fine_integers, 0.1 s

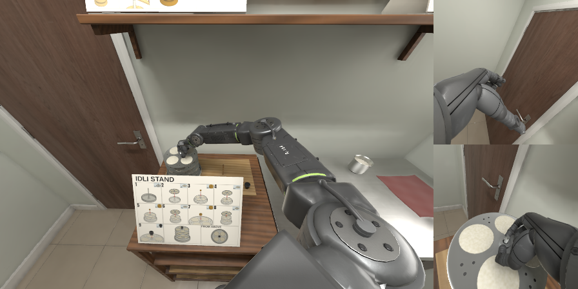R 678 -208 1070, 1 38 -92, 100 -3 0, 9, tips 15 24 91, 15 53 92, 6 38 53, -9 36 47, -18 35 43. L 497 148 1523, 73 -56 -39, -62 -78 -3, 81, tips 13 10 103, 18 -89 104, 3 -89 105, -11 -90 102, -24 -88 86. Base. Head -35 40. Camera 124 -49 1605, 62 -44 -65, -58 -82 0
67823,-20821,106980,-20396,-19800,-4027,888,1488,2379,9054,1470,5262,9169,569,3792,5284,-881,3588,4664,-1828,3482,4286,49689,14823,152317,22308,-8102,14890,8060,1262,1029,10332,1775,-8898,10427,334,-8948,10526,-1057,-9014,10208,-2367,-8787,8574,0,0,0,-6155,7009

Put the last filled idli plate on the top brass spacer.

67798,-20808,106914,-20398,-19795,-4012,0,1486,2680,8953,1520,4962,9069,571,3770,5329,-900,3610,4630,-1792,3479,4288,49706,14818,152313,22319,-8112,14882,8060,1262,1028,10332,1776,-8898,10428,334,-8947,10526,-1057,-9014,10208,-2367,-8787,8575,-2,-5,4,-6148,7009
